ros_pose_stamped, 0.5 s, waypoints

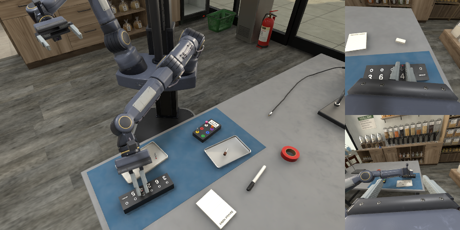R 443 -247 378, 64 74 -22, 75 -66 -3, 110. L 827 90 52, 69 38 -61, 49 -87 0, 15. Camera 1159 259 701, -73 -12 -68, -12 99 -4
right_pose: {position: {x: 0.4432, y: -0.2467, z: 0.3776}, orientation: {x: -0.714, y: -0.316, z: -0.564, w: 0.268}}
right_gripper: {position: 0.1100}
left_pose: {position: {x: 0.8268, y: 0.0904, z: 0.0524}, orientation: {x: -0.869, y: -0.226, z: -0.426, w: 0.109}}
left_gripper: {position: 0.0147}

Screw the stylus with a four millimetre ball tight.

right_pose: {position: {x: 0.4432, y: -0.2457, z: 0.3778}, orientation: {x: -0.714, y: -0.316, z: -0.564, w: 0.268}}
left_pose: {position: {x: 0.8268, y: 0.0901, z: 0.0504}, orientation: {x: -0.869, y: -0.229, z: -0.424, w: 0.110}}
left_gripper: {position: 0.0031}
